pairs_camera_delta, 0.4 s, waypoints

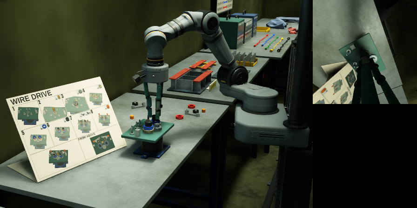R -4 40 1699, 0 95 32, 99 5 -14, 27. Base. Camera 699, 1 -95 -31

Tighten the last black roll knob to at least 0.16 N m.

position x=-1 y=+0 z=-1 rotation rx=-0.1 ry=+15.8 rz=+5.5 grip=+15 | base forward=+0 left=+0 turn_left=+0.0
